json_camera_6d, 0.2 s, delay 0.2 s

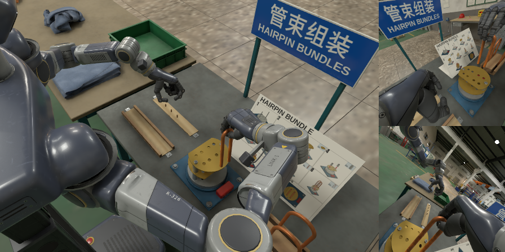R 114 18 784, -26 30 92, -51 -85 13, 0, tips 15 41 123, 21 50 125, 4 49 125, -12 47 121, -28 49 109. L -68 -90 951, 13 90 42, -95 24 -22, 11, tips 18 -29 106, 18 -65 108, 6 -43 74, -10 -40 66, -22 -39 60. Base. Camera 942, 1 -66 -76
{"right": {"position": [0.114, 0.018, 0.784], "rotation": [-0.820, 0.432, -0.377, -0.509, -0.851, 0.132], "gripper": 0.000, "thumb": [0.015, 0.041, 0.123], "index": [0.021, 0.050, 0.125], "middle": [0.004, 0.049, 0.125], "ring": [-0.012, 0.047, 0.121], "little": [-0.028, 0.049, 0.109]}, "left": {"position": [-0.068, -0.090, 0.951], "rotation": [0.293, 0.370, -0.882, -0.947, 0.236, -0.216], "gripper": 0.011, "thumb": [0.018, -0.029, 0.106], "index": [0.018, -0.065, 0.108], "middle": [0.006, -0.043, 0.074], "ring": [-0.010, -0.040, 0.066], "little": [-0.022, -0.039, 0.060]}, "base": [0.000, 0.000, 0.000]}

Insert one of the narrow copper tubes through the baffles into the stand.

{"right": {"position": [0.070, -0.020, 0.824], "rotation": [-0.803, 0.448, -0.394, -0.530, -0.839, 0.124], "gripper": 0.000, "thumb": [0.016, 0.049, 0.120], "index": [0.020, 0.044, 0.122], "middle": [0.004, 0.048, 0.124], "ring": [-0.012, 0.047, 0.121], "little": [-0.028, 0.049, 0.109]}, "left": {"position": [-0.068, -0.090, 0.951], "rotation": [0.293, 0.369, -0.882, -0.947, 0.237, -0.216], "gripper": 0.011, "thumb": [0.018, -0.029, 0.107], "index": [0.018, -0.065, 0.108], "middle": [0.006, -0.043, 0.073], "ring": [-0.010, -0.040, 0.066], "little": [-0.021, -0.039, 0.059]}, "base": [0.000, 0.000, 0.000]}
